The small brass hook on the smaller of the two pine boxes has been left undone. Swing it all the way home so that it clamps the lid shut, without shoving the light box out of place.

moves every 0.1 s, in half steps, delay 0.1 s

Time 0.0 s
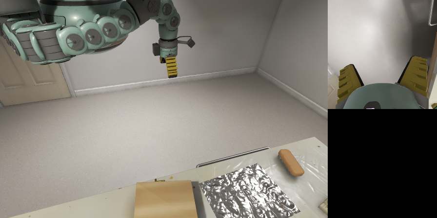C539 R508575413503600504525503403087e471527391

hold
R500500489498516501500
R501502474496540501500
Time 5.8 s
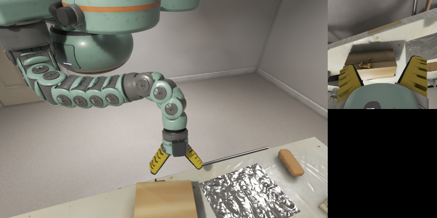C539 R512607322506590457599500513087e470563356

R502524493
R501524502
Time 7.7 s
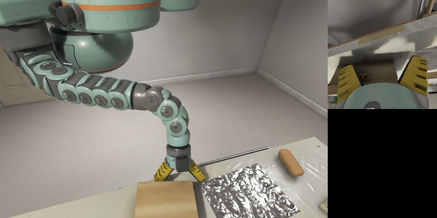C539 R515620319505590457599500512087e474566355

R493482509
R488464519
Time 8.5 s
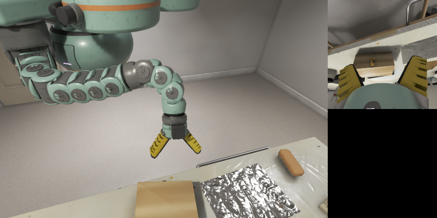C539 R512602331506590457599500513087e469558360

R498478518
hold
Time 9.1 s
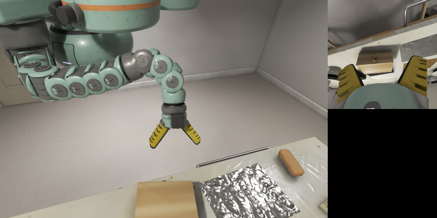C539 R511596335505590457599500512087e468554362

hold
hold
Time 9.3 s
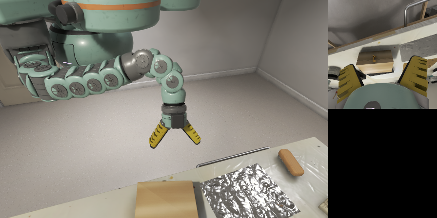C539 R511596335505590457599500512087e468554362

hold
hold
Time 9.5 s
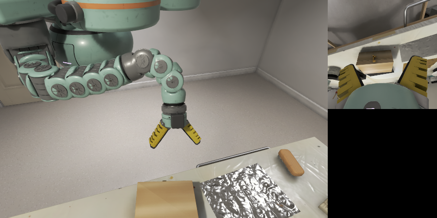C539 R511596335505590457599500512087e468554362

hold
hold
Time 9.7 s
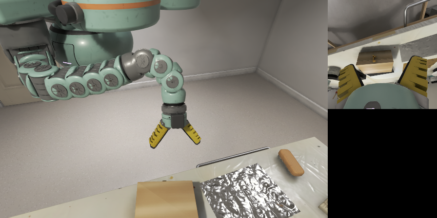C539 R511596335505590457599500512087e468554362

done
